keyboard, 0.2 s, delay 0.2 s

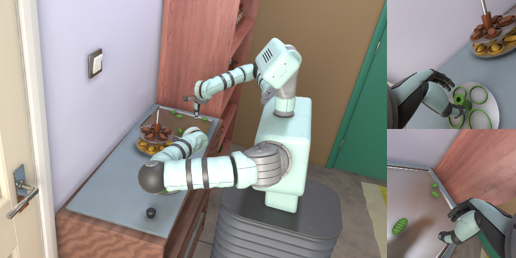R 115 850 1603, 0 100 -1, 0 1 100, 35, tips 13 15 105, 17 64 105, 3 63 105. L 3 863 1180, 3 99 14, 97 0 -23, 45, tips 13 -10 104, 18 -68 105, 3 -68 105. Base. Camera 948, 6 50 86, 99 -12 0

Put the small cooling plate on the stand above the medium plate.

R> d18 f11 w37 e7
